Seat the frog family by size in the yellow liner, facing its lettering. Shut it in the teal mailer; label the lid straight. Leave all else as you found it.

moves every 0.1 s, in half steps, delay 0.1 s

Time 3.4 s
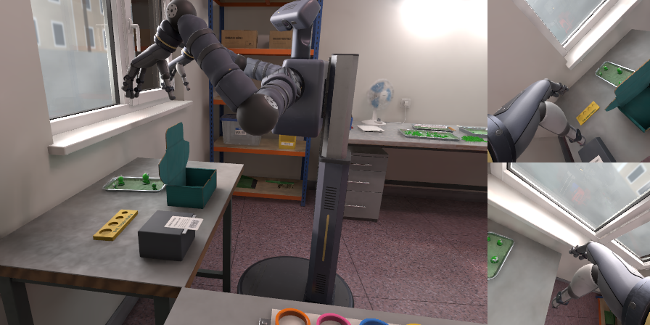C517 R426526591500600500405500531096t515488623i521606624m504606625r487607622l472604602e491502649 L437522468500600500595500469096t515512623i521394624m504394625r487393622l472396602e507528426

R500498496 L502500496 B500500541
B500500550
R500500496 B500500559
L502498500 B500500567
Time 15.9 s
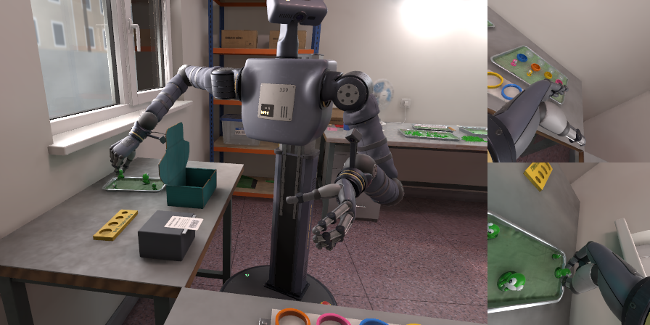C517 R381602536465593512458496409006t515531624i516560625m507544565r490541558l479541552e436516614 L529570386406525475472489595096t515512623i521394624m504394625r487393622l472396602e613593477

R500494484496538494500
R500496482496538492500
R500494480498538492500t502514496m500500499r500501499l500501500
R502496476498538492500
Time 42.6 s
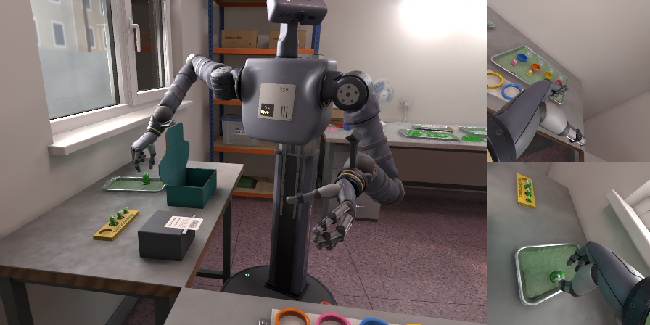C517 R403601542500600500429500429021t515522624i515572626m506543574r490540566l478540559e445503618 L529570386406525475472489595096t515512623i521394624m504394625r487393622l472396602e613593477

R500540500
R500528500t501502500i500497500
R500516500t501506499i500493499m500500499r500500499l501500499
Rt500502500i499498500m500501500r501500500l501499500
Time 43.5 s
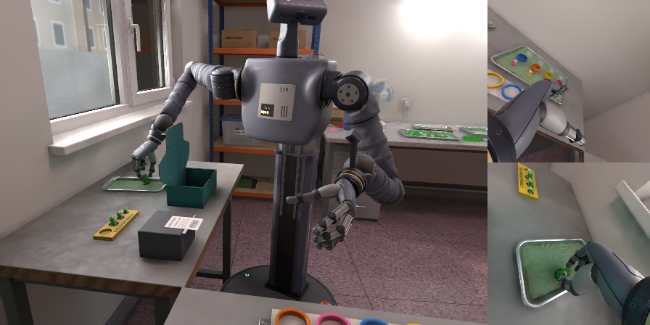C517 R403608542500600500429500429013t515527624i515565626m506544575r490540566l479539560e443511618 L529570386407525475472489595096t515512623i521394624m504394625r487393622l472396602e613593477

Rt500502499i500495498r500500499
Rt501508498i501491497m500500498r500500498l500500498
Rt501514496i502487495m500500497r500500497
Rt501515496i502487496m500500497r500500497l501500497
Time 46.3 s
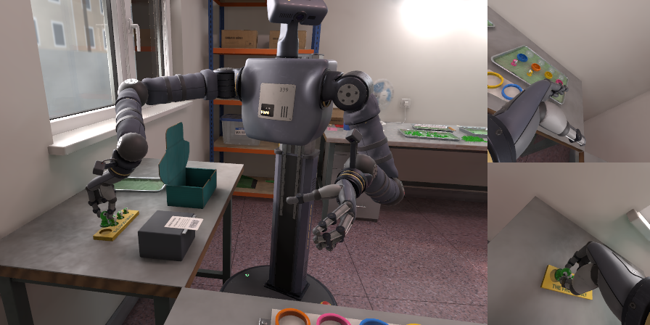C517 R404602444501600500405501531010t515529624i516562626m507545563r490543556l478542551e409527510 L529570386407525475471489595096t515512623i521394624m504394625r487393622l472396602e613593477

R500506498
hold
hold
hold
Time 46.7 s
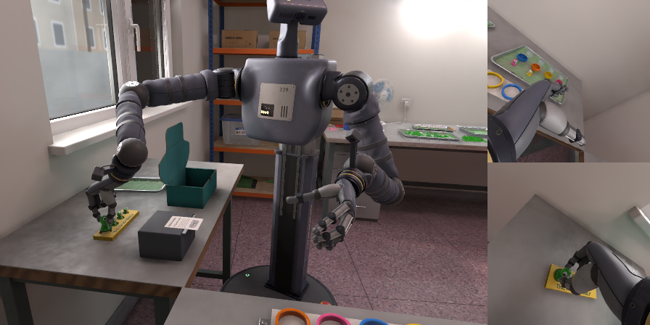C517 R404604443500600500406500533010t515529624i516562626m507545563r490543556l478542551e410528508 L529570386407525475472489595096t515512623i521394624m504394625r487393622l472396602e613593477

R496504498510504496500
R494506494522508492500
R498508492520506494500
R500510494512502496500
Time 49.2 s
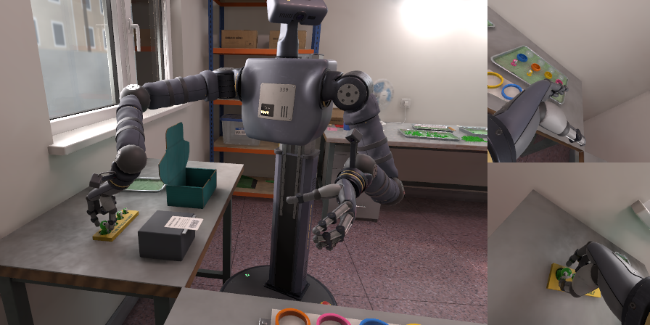C517 R404608443500600500407500536019t515523624i516570626m507543571r490541561l478539555e411530507 L529570386406525475472489595096t515512623i521394624m504394625r487393622l472396602e613593477

R500472500r500500502l501500502
R502448502500502498500r500500502
R506434504494512492500r500500502l500500502
R510436508492522484500r500500502l500500502
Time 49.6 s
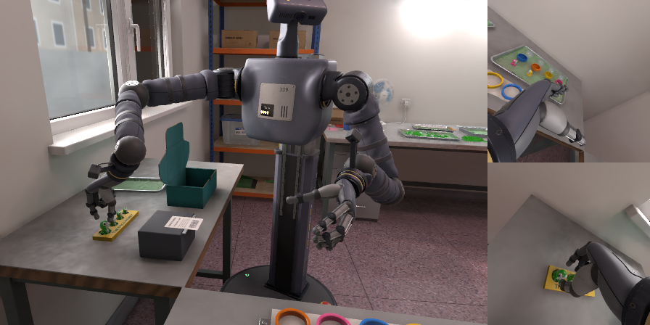C517 R404601444502600500407502538020t515523624i516570626m507544573r490540563l479539558e410528508 L529570386406525475472489595096t515512623i521394624m504394625r487393622l472396602e613593477

R514446510490528480500r500500502
R516460512490530478500r500500502
R518468512492532478500
R520470512492532476500
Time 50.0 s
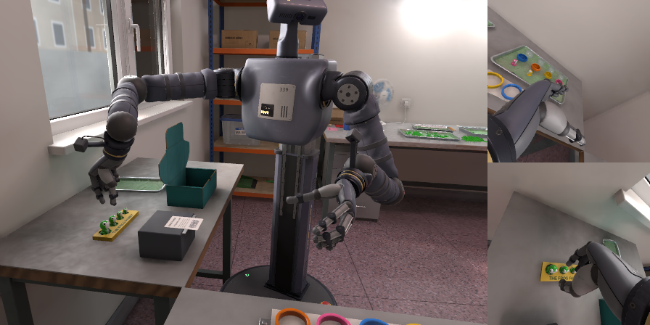C517 R408590445515598490419518556020t515523624i516570626m507544574r490540566l479539559e407524513 L529570386406525475472489595096t515512623i521394624m504394625r487393622l472396602e613593477

R522472514494530476500
R524474514494530476500
R524476512496530476500
R524476512498530476500
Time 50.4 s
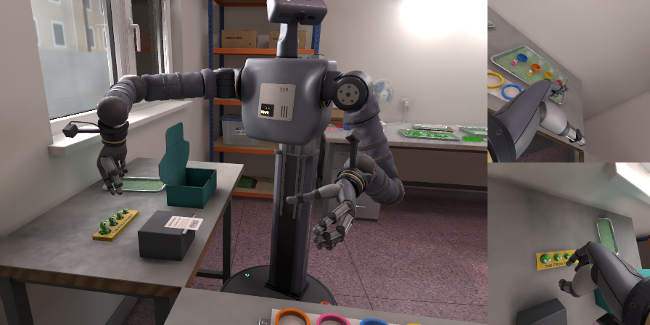C517 R413584448528594480438534571020t515523624i516570626m507544574r490540566l479539560e405523517 L529570386406525475472489595096t515512623i521394624m504394625r487393622l472396602e613593477

R526476512498530474500
R526476512498530474500
R526478512500530474500
R526478512502528474500
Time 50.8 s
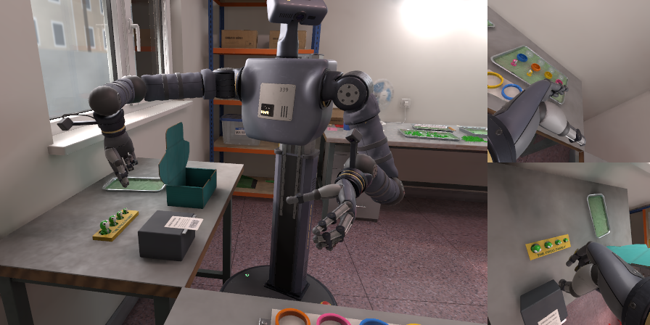C517 R419579450538588472460543581020t515523624i516570626m507544574r490540566l479539560e404523521 L529570386406525475472489595096t515512623i521394624m504394625r487393622l472396602e613593477

R526476510502528474500e494494520
R526476510504528474500e494494520
R526476510504528472500e496504518 Le500500500
R526478510506528472500
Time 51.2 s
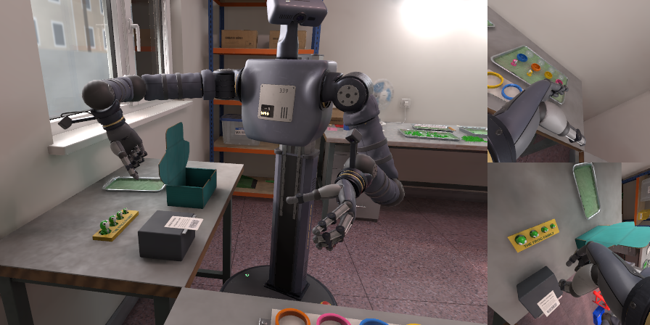C517 R425574452548579463490547588020t515523624i516570626m507544574r490540566l479539560e403523525 L529570386407525475472489595096t515512623i521394624m504394625r487393622l472396602e613594477

R524478510506528472500
R524480510508526472500
R524478508508526474500
R522478508510528474500
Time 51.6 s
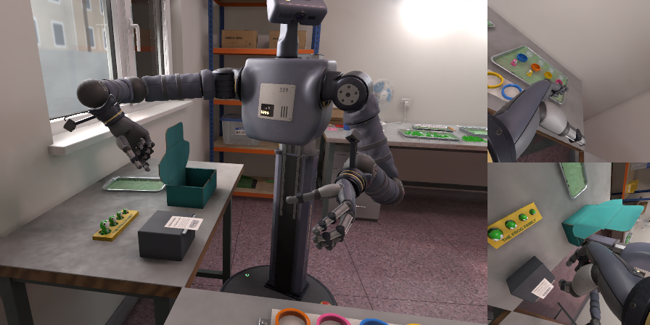C517 R431569454555571456518542589020t515523624i516570626m507544574r490540566l479539560e402525529 L529570386407525475472489595096t515512623i521394624m504394625r487393622l472396602e613593477

R522478506510526472500
R522480506510526472500
R522480504512526474500
R520478504512526474500
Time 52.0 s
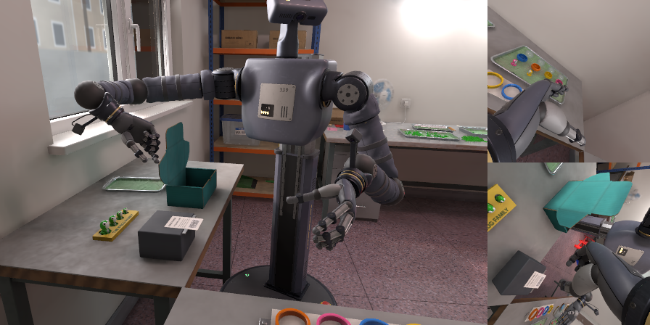C517 R436564455559563449543529586020t515523624i516570626m507544574r490540566l479539560e401526534 L529570386406525475472489595096t515512623i521394624m504394625r487393622l472396602e613593477

R520478502512526474500
R520478500512526474500
R520478500514526474500
R520476498514526474500
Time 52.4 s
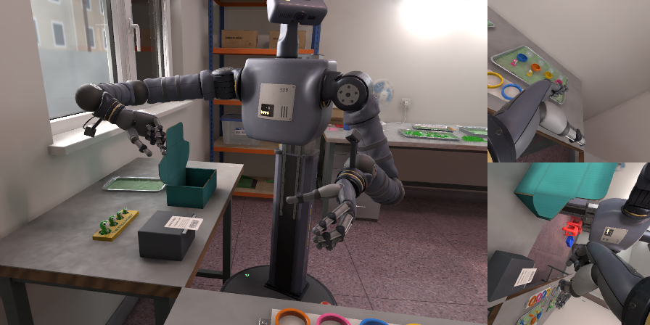C517 R440559454560557443563511577020t515523624i516570626m507544574r490540566l479539560e401528538 L529570386406525475472489595096t515512623i521394624m504394625r487393622l472396602e613593477

R520472496514526476500
R522470494514528476500
R522466494514528476500
R524460494514526476500
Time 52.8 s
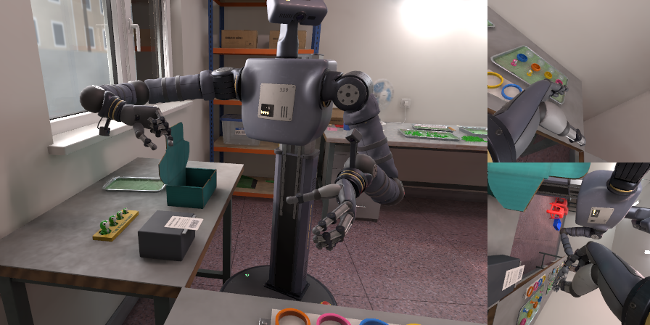C517 R445552453557553437577490563020t515523624i516570626m507544574r490540566l479539560e401529543 L529570386406525475472489595096t515512623i521394624m504394625r487393622l472396602e613593477

R526452492514528476500
R526446492514528476500
R528438496514528476500
R532430498512528476500e500482530
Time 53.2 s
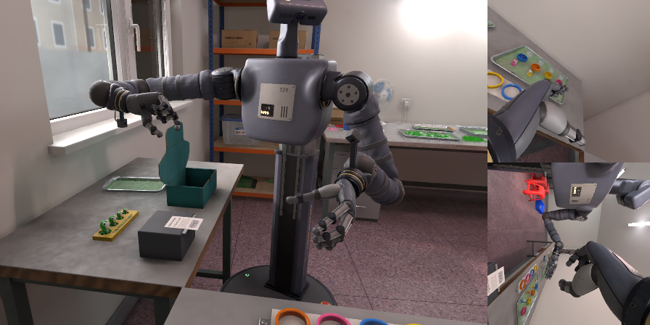C517 R450542451553550432585470544020t515523624i516570626m507544574r490540566l479539560e401528548 L529570386406525475472489595096t515512623i521394624m504394625r487393622l472396602e613593477

R536420502510526474500e500478532
R538416506510526474500
R536420510510522476500
R532430512506518480500
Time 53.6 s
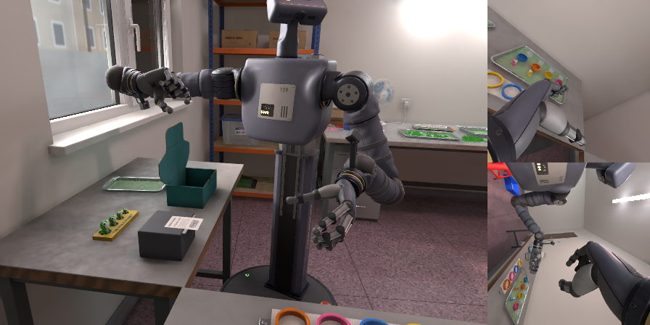C517 R458524452547547426584452523020t515523624i516570626m507544574r490540566l479539560e401523555 L529570386406525475472489595096t515512623i521394624m504394625r487393622l472396602e613593477

R522454510504512486500
R512474508502506492500
hold
R502498500
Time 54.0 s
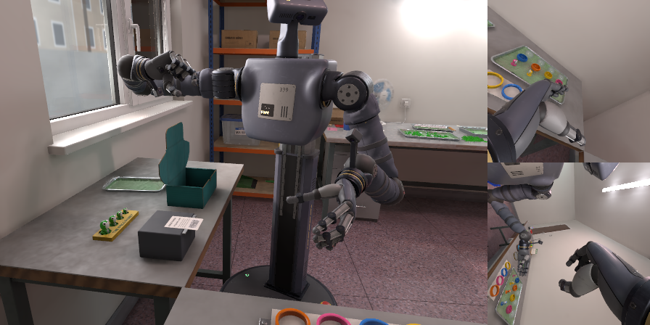C517 R462515454546545424581444515020t515523624i516570626m507544574r490540566l479539560e401521559 L529570386406525475472489595096t515512623i521394624m504394625r487393622l472396602e613593477

hold
hold
hold
B502500494
B506500484
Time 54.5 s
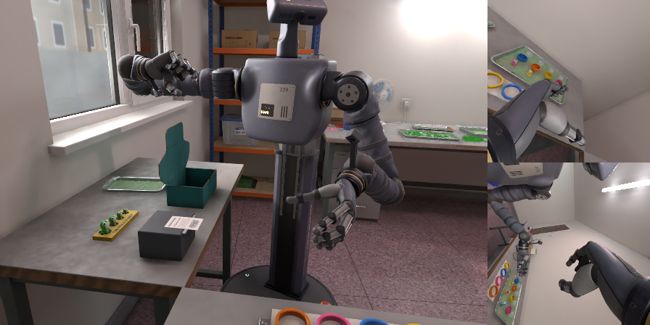C517 R462515453546545424581444515020t515523624i516570626m507544574r490540566l479539560e401521559 L529570386407525475472489595096t515512623i521394624m504394625r487393622l472396602e613593477

B510500471
R494502500 L496500498 B514499459
B517499449
L496500500 B520499441
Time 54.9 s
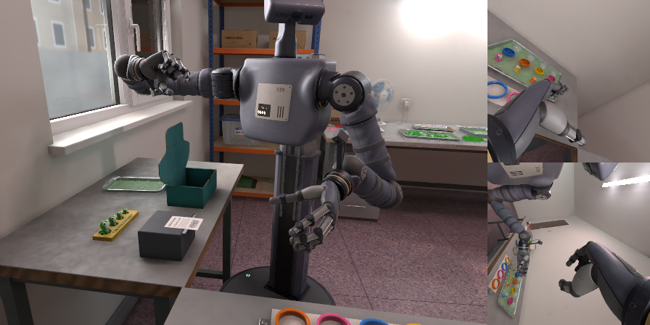C517 R454515456540545420582444509020t515523624i516570626m507544574r490540566l479539560e401521566 L516570384405525482479489597096t515512623i521394624m504394625r487393622l472396602e606593468

B523499435
L498500500 B525498428
R498500500 B527498423
B527498422
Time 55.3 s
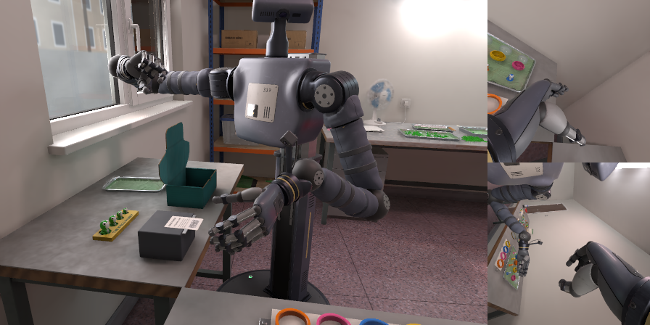C517 R435515467524545414582444493020t515523624i516570626m507544574r490540566l479539560e405521585 L482570384403525501498489599096t515512623i521394624m504394625r487393622l472396602e587593449

B527498422
B527498423
B526498427
B524498432
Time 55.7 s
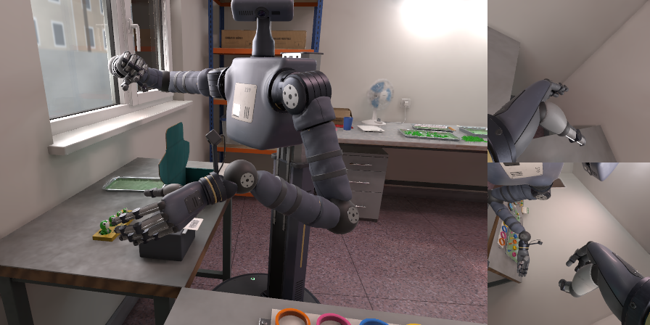C517 R415515484503545411578444474020t515523624i516570626m507544574r490540566l479539560e414521606 L441570392406525524522489597096t515512623i521394624m504394625r487393622l472396602e559593431

B521498438
B518499447
B515499457
B512499467
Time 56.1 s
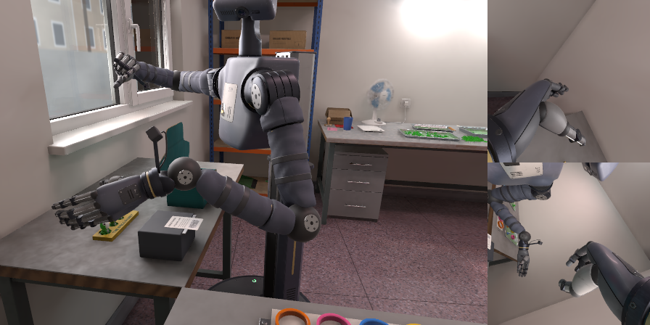C517 R403516501486545412572444460020t515523624i516570626m507544574r490540566l479539560e424521620 L411570406412525541539489591096t515512623i521394624m504394625r487393622l472396602e534593421

R502500496 L504500498 B508499478
B503499490
L504498498 B496499495
L504498498 B486500493
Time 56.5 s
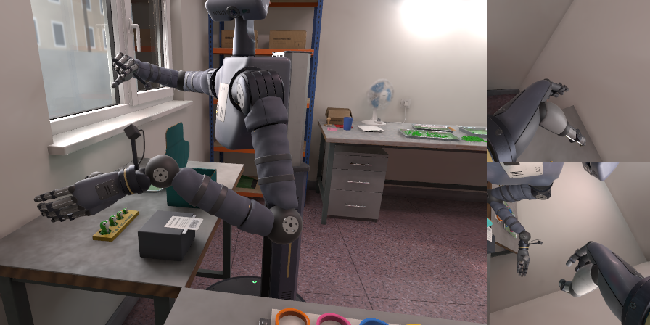C517 R399516507480545413569444455020t515523624i516570626m507544574r490540566l479539560e429521625 L401570412415525547546489588096t515512623i521394624m504394625r487393622l472396602e524593419

B475500486
B465500480
B456501474
B447501469
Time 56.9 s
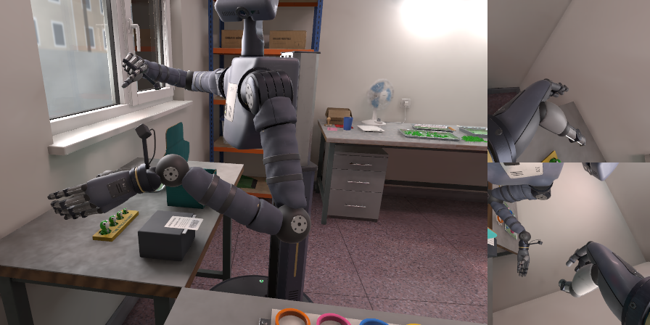C517 R408516512478545414568444453020t515523624i516570626m507544574r490540566l479539560e441521630 L407570417417525549548489587096t515512623i521394624m504394625r487393622l472396602e531593421

L502498502 B441502467
B436502466
B433502465
B432502466
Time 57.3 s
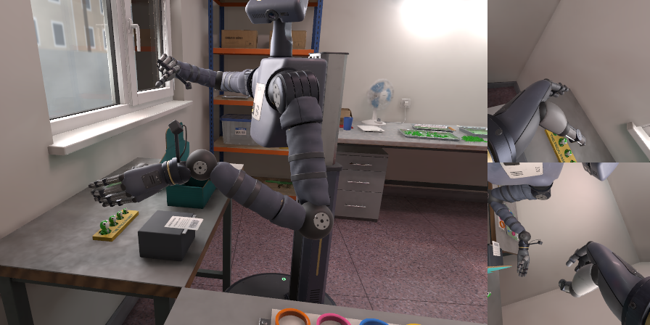C517 R433516528470545416563444447020t515523624i516570626m507544574r490540566l479539560e476521642 L423570433422525557556489582096t515512623i521394624m504394625r487393622l472396602e547593426

L500500500502500500500 B434502465
B437502467
B441502470
B447502473
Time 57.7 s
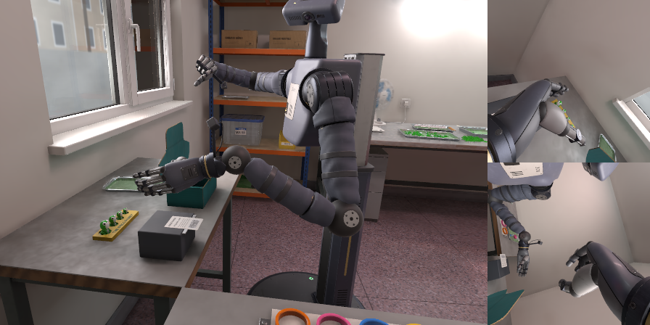C517 R463515542462545419558444441020t515523624i516570626m507544574r490540566l479539560e517521651 L444570449427525564563488576096t515512623i521394624m504394625r487393622l472396602e566593429

B456502477
L498502498 B466501483
L496504496 B476501490
B487501495
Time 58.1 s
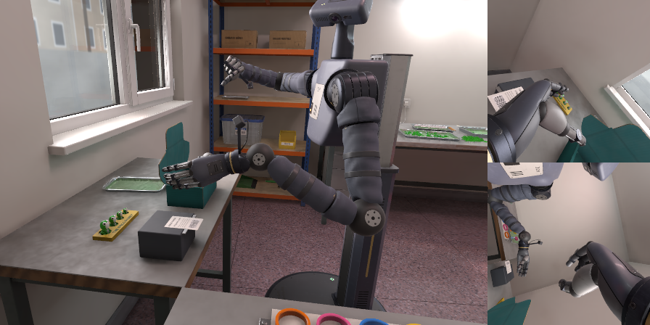C517 R483515550456545422554444437020t515523624i516570626m507544574r490540566l479539560e546521655 L458569459432525569569488572096t515512623i521394624m504394625r487393622l472396602e579593431

L496502498
hold
hold
hold
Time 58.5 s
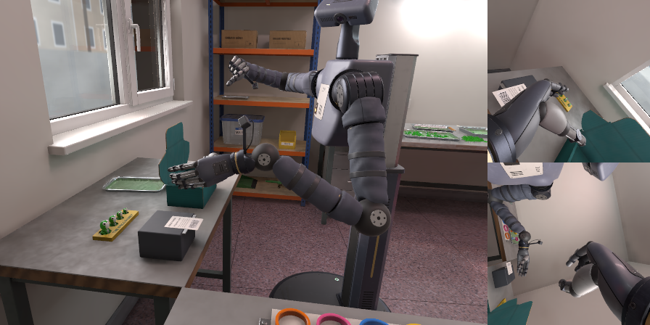C517 R488516551455545423553444436020t515523624i516570626m507544574r490540566l479539560e551521656 L461570460433525570570488571096t515512623i521394624m504394625r487393622l472396602e581593431

hold
hold
hold
hold
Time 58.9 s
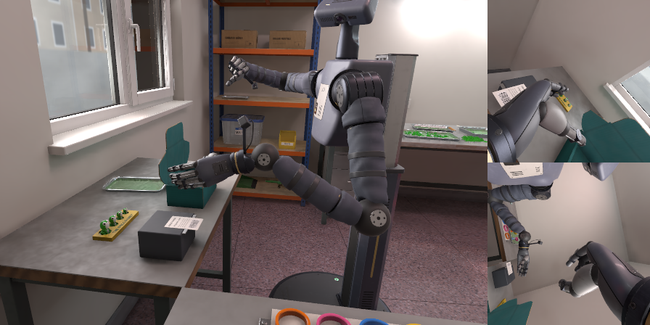C517 R488515551455545423553444437020t515523624i516570626m507544574r490540566l479539560e550521655 L462570460433525570569488571096t515512623i521394624m504394625r487393622l472396602e581593430

Lm500501500 B500500500
Li498500500m500515500r500508501l500501501
Li496500500m500547485r500538496l502520507
Li495500500m501554465r502562471l505552498
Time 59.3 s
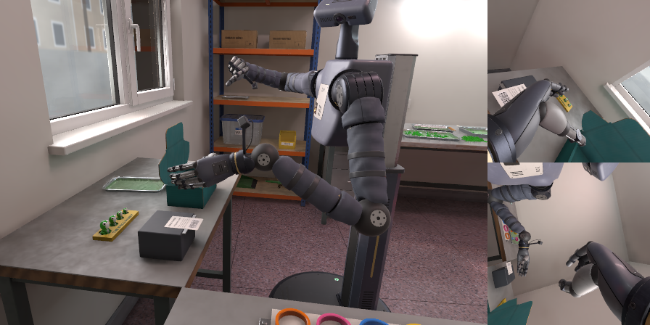C517 R488516551455545423553444437020t515523624i516570626m507544574r490540566l479539560e550521655 L462570460433525570569488571096t515512623i521394624m504398625r487395622l472396602e581593430

Lm502539454r502552451l507561471
Li498500500m502516466r503524452l505539452
Lr501504474l502512465
Ll500500484
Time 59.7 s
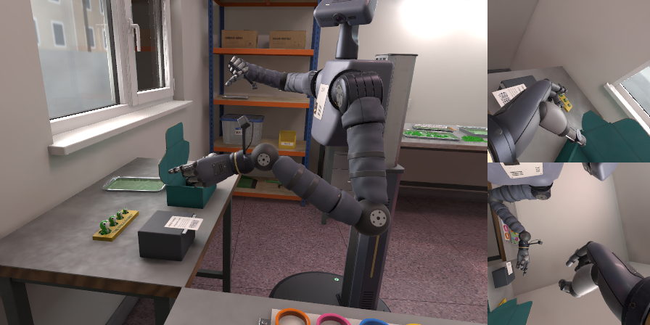C517 R487516551455545423553444437020t515523624i516570626m507544574r490540566l479539560e550521655 L461570460433525570569488571072t515512623i516396624m506455580r490460575l479462577e581593430

Lr500500498l500499495
R496504498498504496500 L494502498496502498500t500492501i500508501m500500499r500500499
R490512496494512488500 L482506496488508496500t500488501i500511501
R482522492490518482500 L468512496480512496500t500486501i500513501
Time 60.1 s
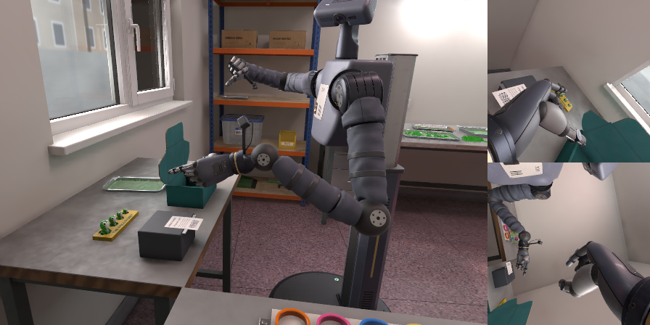C517 R487516551455545423552443436020t515523624i516570626m507544574r490540566l479539560e550521655 L461570460433526570570489571068t515510624i515397625m506456575r490460566l478461560e581593430

R476532490488524478500 L458520494474516494500t500494501i500506501l501500499
R470538490486526476500 L452522494472518492500t500483501i500518501m500500497r500500498l501500497
R470538492484526476500 L450522494472518492500t500495500i500505500m500500499r500500499l500500499
R470536492484526476500 L452524496472518492500t501486499i501513499m500500498r500499498l500500499
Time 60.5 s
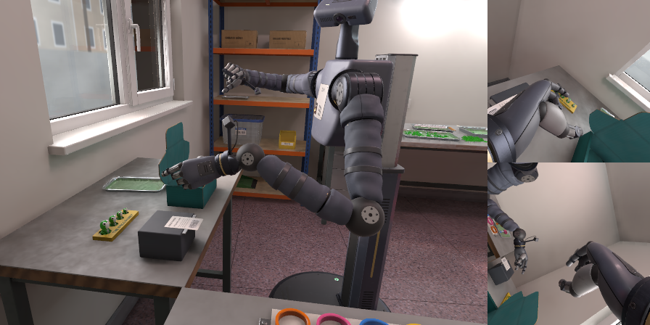C517 R482522549450546427531431435020t515523624i516570626m507544574r490540566l479539560e552524656 L453574459443541571577497564046t515495625i515413626m506456573r490460566l479461559e571587419

R470536494486528476500 L456524496472518492500t500506499i500493499m500500502r500500501l500500501
R472534494484526476500 L458522496472516492500
R474532496484526476500 L460520496472516492500i499491500
R474532500484526476500 L460520498472518492500
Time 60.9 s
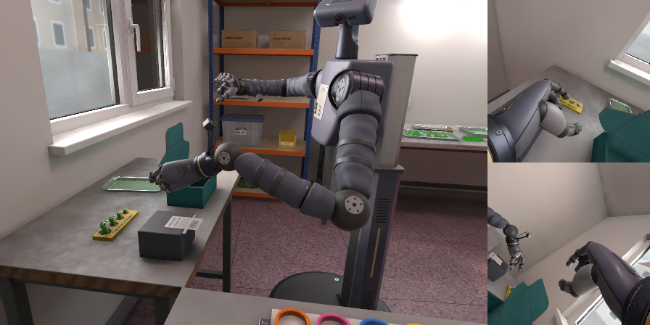C517 R475530548445547431505420441020t515523624i516570626m507544574r490540566l479539560e551530655 L444580458455558568585505553042t515492625i515414625m506456574r490460565l479461559e559579412

R474532502484526476500 L462520498472518492500
R474530502482526476500 L462518498472518492500
R476528504482526476500 L464518500472518492500
R478528506482524476500 L462518500472518494500
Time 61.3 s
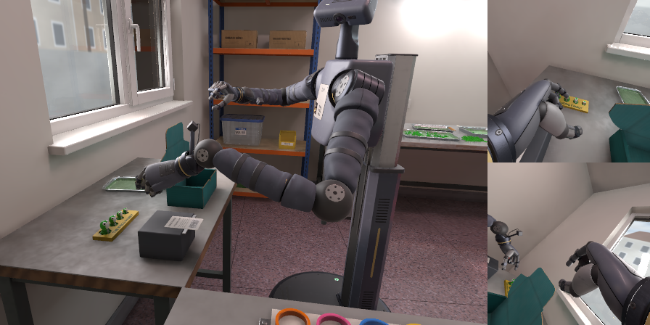C517 R470537549441550436479414453020t515523624i516570626m507544574r490540566l479539560e552542652 L436585457467574559591509539048t515496624i515411626m506456574r490460566l479461559e547572410

R480526508482524476500 L462518500472518494500
R480524510482524476500 L462518502472516492500
R480522512482524476500 L462518502472516492500
R482520514482524476500 L462516500472518492500
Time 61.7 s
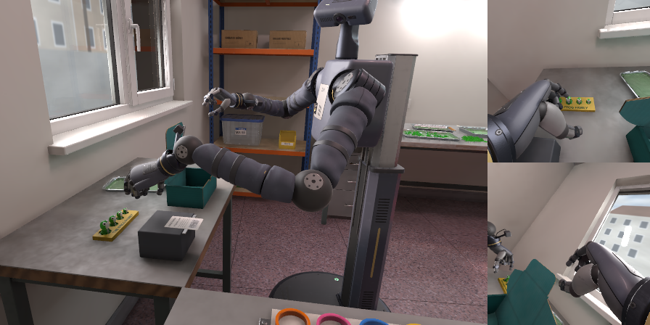C517 R465543551439552440457415470020t515523624i516570626m507544574r490540566l479539560e554556647 L428590457479586546596511525048t515496624i515411626m506456574r490460566l479461559e536567413

R484520514482524474500 L462516500472518492500
R484518516482524474500 L460516500472518494500
R486518518482522474500 L458518500472518494500
R488516520482522474500 L456520500472518492500
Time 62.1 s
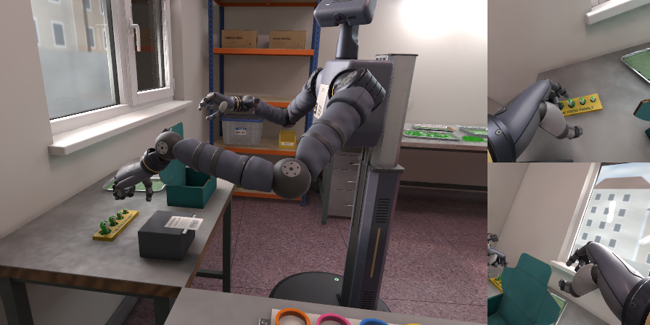C517 R461547554439556444437423491020t515523624i516570626m507544574r490540566l479539560e555566641 L420594456489595529599509509048t515496624i515411626m506456574r490460566l479461559e525563419

R490514522482522474500 L456520500472518492500
R490512522482520476500 L460520500474516494500
R492510520484516478500 L466518500478514496500
R496508516490512482500 L476516500482510496500
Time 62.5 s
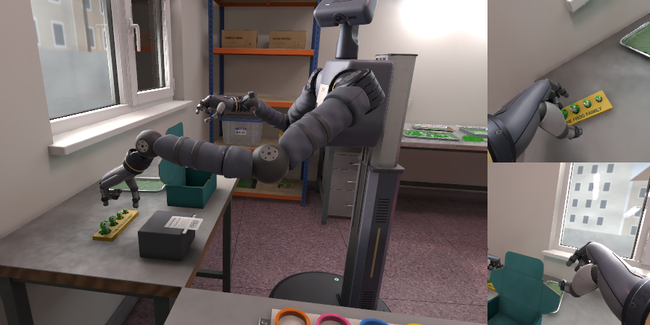C517 R459550559441559445424436512020t515523624i516570626m507544574r490540566l479539560e555571637 L411599455497599510600503495048t515496624i515411626m506456574r490460566l479461559e514557428

R498504512494508488500 L486512500488506498500
R498502506496506494500 L492510500494504498500
hold
R500500500
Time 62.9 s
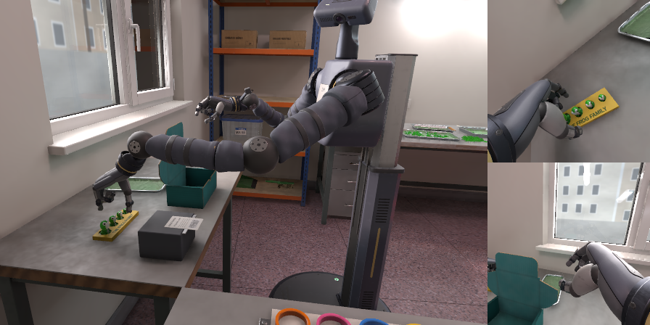C517 R458552561444562445419445521020t515523624i516570626m507544574r490540566l479539560e555572636 L407602455500600501599500488048t515496624i515411626m506456574r490460566l479461559e509554434

hold
hold
L502530502498500502500
L502558502t500499500
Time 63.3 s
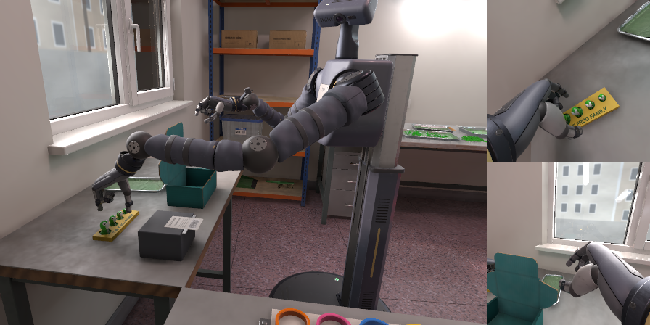C517 R458552561443562445419445521020t515523624i516570626m507544574r490540566l479539560e555572636 L407602455500600500599500488048t515496624i515411626m506456574r490460566l479461559e509554434

L502562502498502500500t500494500i500504500m500500499
L500544500t500496500i500502500m499500500
L500526500t500496500i500504500m500500499
L500510500t500488500i501512500m500500498r500499498l500500498
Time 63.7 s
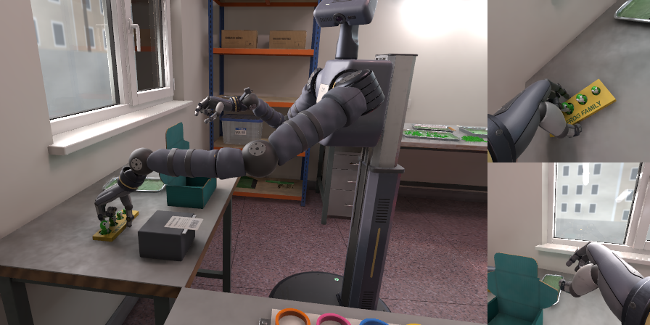C517 R458552561443562445419445521020t515523624i516570626m507544574r490540566l479539560e555572636 L407614455500600499599500487042t515492624i515413626m506456573r490460566l479461559e509557437

Lt501481498i502519498m500500497r500500497l501500497
Lt500503500i500497500m500500502r500500501l500500501
Lt500499500i500503500
Lt500489499i500513499m500500501r500499500l500499500
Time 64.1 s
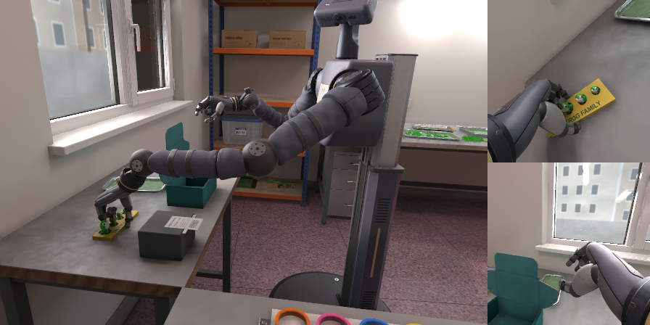C517 R458552561443562445419445521020t515523624i516570626m507544574r490540566l479539560e555572636 L407614455499600499599501487036t516488624i516419626m506457571r490460565l479461558e509557438

Lt501479497i502522496m500500497r500500497l501500497
Lt501477496i502524495r500500497l501499497
R500500500 L504500498t501475496i502525495m500500497r500500497l501500498
L514474492i502524495m500500497r500500497l500500498
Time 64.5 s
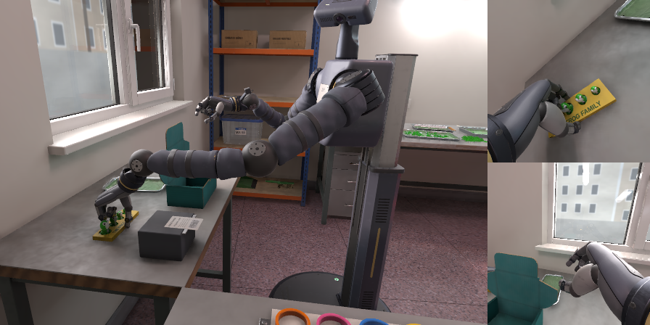C517 R458552561443562445419445521020t515523624i516570626m507544574r490540566l479539560e555572636 L407614455499600499599501487033t515487624i515422625m506456569r490460563l479460556e509557438

L526446482m500500497l500500498e524494444
Re498494504 L550426474502502502500m500500497r500500497l500500498
L574426471
L592434481m500499498r500499497l500499498
